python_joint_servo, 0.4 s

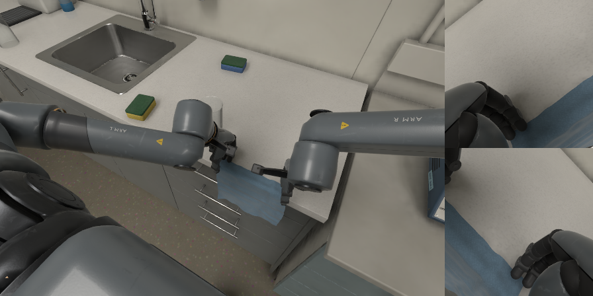R joints 101 35 -106 106 -112 57 -89, 435 35 22, -18 -7 -98, 97 17 -19, 38, tips 17 19 123, 26 74 125, 6 74 124, -13 40 67. L joints 16 83 -46 139 38 -62 71, 432 222 21, -19 -6 -98, -98 1 19, 38, tips 16 -20 124, 26 -74 125, 6 -74 124, -13 -40 67. Torso joints 716. Camera 114 37 554, 54 31 -79, 50 -87 0
right.servo_j([1.767, 0.614, -1.853, 1.847, -1.960, 0.988, -1.548])
right.gripper.move(0.038)
right.move_thumb(0.017, 0.019, 0.123)
right.move_index(0.026, 0.074, 0.125)
right.move_middle(0.006, 0.074, 0.124)
right.move_ring(-0.013, 0.040, 0.067)
left.servo_j([0.287, 1.446, -0.811, 2.432, 0.658, -1.082, 1.242])
left.gripper.move(0.038)
left.move_thumb(0.016, -0.020, 0.124)
left.move_index(0.026, -0.074, 0.125)
left.move_middle(0.006, -0.074, 0.124)
left.move_ring(-0.013, -0.040, 0.067)
torso.move(0.716)

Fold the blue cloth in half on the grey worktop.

right.servo_j([1.755, 0.625, -1.860, 1.810, -1.945, 0.966, -1.598])
right.gripper.move(0.039)
right.move_thumb(0.017, 0.020, 0.123)
right.move_index(0.026, 0.076, 0.125)
right.move_ring(-0.013, 0.040, 0.066)
left.servo_j([0.326, 1.393, -0.828, 2.389, 0.667, -1.107, 1.220])
left.gripper.move(0.039)
left.move_thumb(0.017, -0.020, 0.124)
left.move_middle(0.006, -0.075, 0.125)
left.move_ring(-0.013, -0.040, 0.066)
